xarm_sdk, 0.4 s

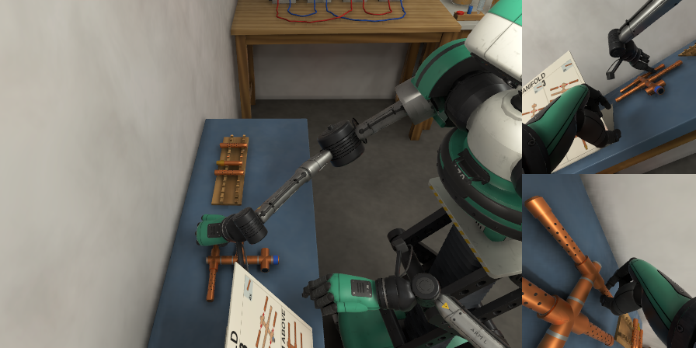R 629 -139 21, -8 -52 -85, 99 -16 0, 4, tips 15 33 124, 16 58 125, 6 45 63, -10 42 56, -22 41 51. L 414 95 75, 51 -21 -83, -83 15 -54, 29, tips 15 -16 124, 15 -76 126, 6 -44 74, -10 -40 66, -21 -39 60. Base. Camera 570 479 837, -8 -72 -69, -99 15 -3
right.set_servo_cartesian([628.8, -139.0, 21.2, 179.9, 31.8, 80.6])
right.set_gripper_position(35)
right.move_thumb(15.4, 32.6, 124.0)
right.move_index(15.8, 58.0, 125.2)
right.move_middle(6.2, 45.1, 62.9)
right.move_ring(-9.8, 42.2, 56.4)
right.move_little(-21.8, 41.2, 51.2)
left.set_servo_cartesian([413.7, 94.5, 75.1, -146.9, -5.3, -103.9])
left.set_gripper_position(253)
left.move_thumb(14.8, -16.4, 124.4)
left.move_index(15.4, -76.4, 125.7)
left.move_middle(6.3, -43.6, 74.3)
left.move_ring(-9.9, -40.4, 66.4)
left.move_little(-21.4, -39.4, 59.8)
base.move(0.0, 0.0, 0.0)

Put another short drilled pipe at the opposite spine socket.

right.set_servo_cartesian([629.1, -135.1, 21.8, 179.8, 31.7, 80.6])
right.set_gripper_position(0)
right.move_thumb(17.2, 46.3, 119.1)
right.move_index(17.9, 45.1, 120.6)
right.move_middle(6.1, 44.6, 63.0)
right.move_ring(-9.9, 41.9, 56.2)
right.move_little(-21.5, 41.2, 51.1)
left.set_servo_cartesian([413.6, 94.3, 75.2, -146.9, -5.2, -103.9])
left.set_gripper_position(252)
left.move_thumb(14.9, -17.0, 124.4)
left.move_index(15.4, -76.6, 125.7)
left.move_little(-21.2, -39.5, 59.8)
